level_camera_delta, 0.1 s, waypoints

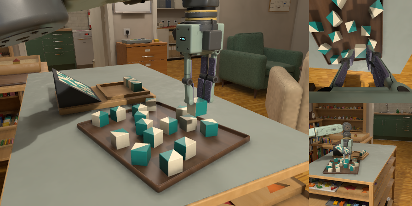R 91 158 509, 0 100 0, 87 0 49, 31. Base. Camera 272, -1 33 94, 100 2 0

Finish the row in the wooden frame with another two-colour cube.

R468498570500498500496 B500500500
